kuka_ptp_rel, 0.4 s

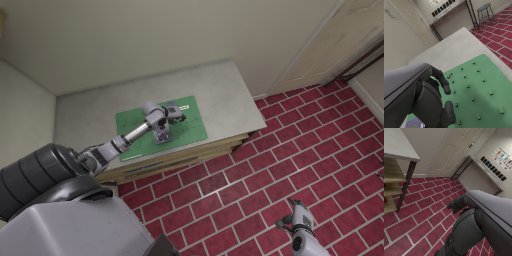R joints -9 36 105 -151 56 -170, 429 -319 131, 0 0 -100, 100 0 0, 96, tips 15 -12 123, 26 105 124, 5 106 125, -16 106 122, -40 102 103. L joints -13 26 101 39 -50 -17, 413 364 68, 2 -6 -100, -95 30 -4, 4, tips 16 -33 109, 22 -60 110, 5 -43 75, -11 -40 66, -27 -37 60. Torso joints 621. Base. Head 45 68. Camera 201 40 889, 27 27 -92, 70 -71 0

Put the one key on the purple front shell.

R: PTP_REL {A1 -0.02, A2 -0.06, A3 0.01, A4 -0.04, A5 0.00, A6 0.00}
L: PTP_REL {A1 16.25, A2 -10.16, A3 -15.12, A4 -9.27, A5 -4.16, A6 -1.76}
L: GRIP(3.8)
